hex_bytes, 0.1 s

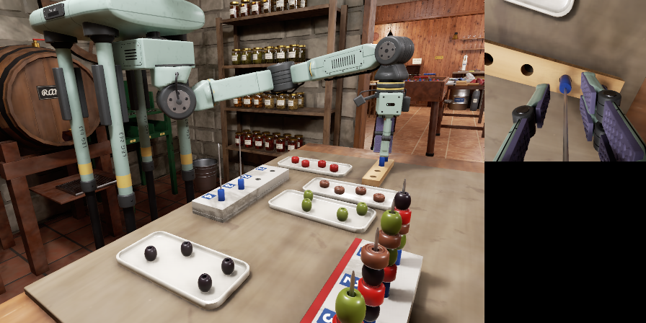R 374 213 785, 0 100 0, 32 0 95, 32. Base. Camera 291, -1 29 96, 100 3 0

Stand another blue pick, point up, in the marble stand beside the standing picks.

800801815800800800BB2800800800
